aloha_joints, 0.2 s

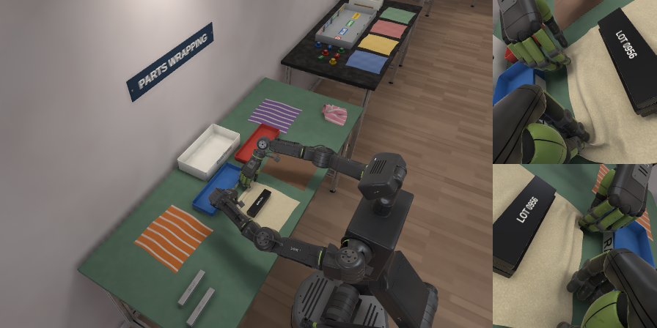R joints 75 14 -59 35 93 -77 -68, 638 -110 22, 1 1 -100, 16 99 1, 36, tips 15 21 124, 22 72 126, 3 71 126, -12 70 121, -28 73 109. L joints 76 7 -57 30 90 -75 -66, 641 63 17, 0 -1 -100, -18 98 -1, 0, tips 14 -48 123, 23 -52 126, 7 -51 126, -12 -47 121, -27 -49 109. Torso joints 343. Base. Camera 30 890 1407, 37 -58 -73, -85 -53 -1
[1.322, 0.126, -0.991, 0.519, 1.565, -1.316, -1.154, 0.00, 0.014, -0.048, 0.123, 0.023, -0.052, 0.126, 0.007, -0.051, 0.126, -0.012, -0.047, 0.121, -0.027, -0.049, 0.109, 1.312, 0.251, -1.021, 0.618, 1.629, -1.347, -1.181, 0.37, 0.015, 0.021, 0.124, 0.022, 0.072, 0.126, 0.003, 0.071, 0.126, -0.012, 0.070, 0.121, -0.028, 0.073, 0.109, 0.343, 0.000, 0.000, 0.000]

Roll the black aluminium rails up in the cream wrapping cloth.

[1.325, 0.117, -0.991, 0.511, 1.563, -1.314, -1.153, 0.00, 0.019, -0.077, 0.105, 0.018, -0.029, 0.115, 0.005, -0.038, 0.120, -0.012, -0.047, 0.121, -0.027, -0.050, 0.109, 1.311, 0.252, -1.021, 0.619, 1.629, -1.346, -1.180, 0.38, 0.015, 0.020, 0.124, 0.021, 0.072, 0.126, 0.004, 0.072, 0.126, -0.013, 0.073, 0.121, -0.027, 0.075, 0.109, 0.343, 0.000, 0.000, 0.000]
